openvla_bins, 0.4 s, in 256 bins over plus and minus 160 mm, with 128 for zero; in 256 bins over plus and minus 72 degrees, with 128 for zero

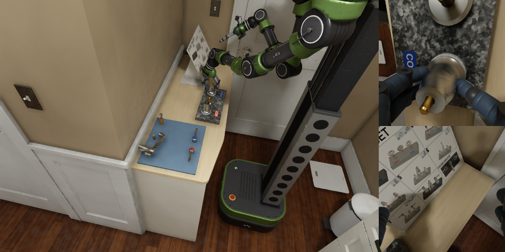R 268 -569 1514, -37 13 92, 85 -34 39, 126, tips 0 -75 146, 12 74 147, -12 74 147. L 148 -252 1532, 21 74 63, -92 -6 38, 30, tips 0 23 144, 12 -23 146, -12 -24 146. Base. Camera 988, 5 -70 -71

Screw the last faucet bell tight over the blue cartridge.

128 128 128 128 128 128 255 128 128 128 128 128 128 128 128 128 129 127 129 127 154 154 30 128 128 128 128 128 128 128 128 128 128 128 128
